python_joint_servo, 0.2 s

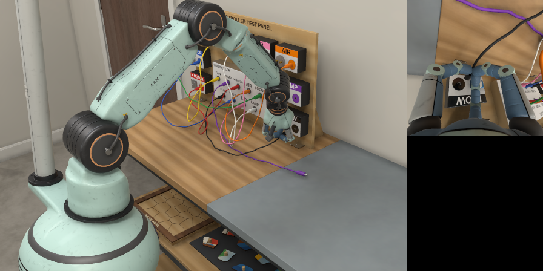R joints 3 43 90 49 27 -131, 634 52 71, 37 32 -87, 0 94 34, 1, tips 0 -14 135, 5 0 134, -5 4 134. Torso joints 290. Base. Camera -422 -962 828, 53 72 -45, 78 -62 -7
arm.servo_j([0.048, 0.750, 1.568, 0.859, 0.466, -2.285])
arm.gripper.move(0.001)
arm.move_thumb(0.000, -0.014, 0.135)
arm.move_index(0.005, 0.000, 0.134)
arm.move_middle(-0.005, 0.004, 0.134)
torso.move(0.290)
base.move(0.000, 0.000, 0.000)

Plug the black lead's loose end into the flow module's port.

arm.servo_j([0.063, 0.739, 1.588, 0.941, 0.437, -2.356])
arm.gripper.move(0.000)
arm.move_thumb(0.000, -0.007, 0.130)
arm.move_index(-0.005, -0.003, 0.128)
arm.move_middle(0.001, -0.001, 0.129)
